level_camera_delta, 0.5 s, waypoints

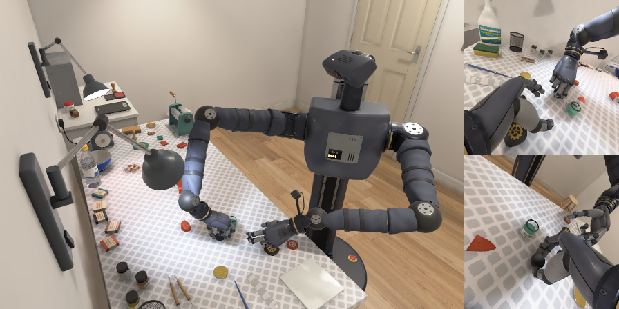R -47 865 835, 0 100 0, 99 0 17, 29, tips 15 23 124, 24 68 125, 6 67 125, -10 41 63, -21 39 57. L 90 811 805, -56 59 58, 72 0 69, 60, tips 15 -9 124, 24 -84 126, 7 -84 125, -10 -40 66, -21 -39 60. Camera 883, 0 52 86, 100 0 0

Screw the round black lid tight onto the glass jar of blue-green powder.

R502434503500477499485t501509498i500495499m500495498r500501495l500501496 L500500500500500500501t500500500i500500500m500500500r500500500l500500500
